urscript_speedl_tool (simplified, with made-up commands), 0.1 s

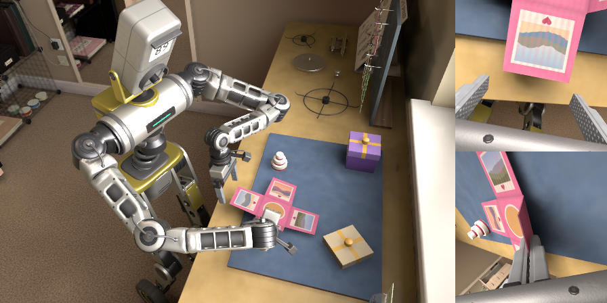R 79 985 678, 13 73 67, -38 66 -65, 1. L -44 997 837, 13 98 -15, -37 -9 -92, 107. Base. Camera 1073, -3 70 71, 100 5 0

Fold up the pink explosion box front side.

right: speedl(in_tool([0.010, 0.020, 0.031, -0.18, 0.01, 0.07]), a=5)
right: rq_move(248)
left: speedl(in_tool([-0.033, 0.006, 0.067, 0.21, 0.19, 0.07]), a=5)
left: rq_move(8)
set_base([0.000, 0.000, 0.00])
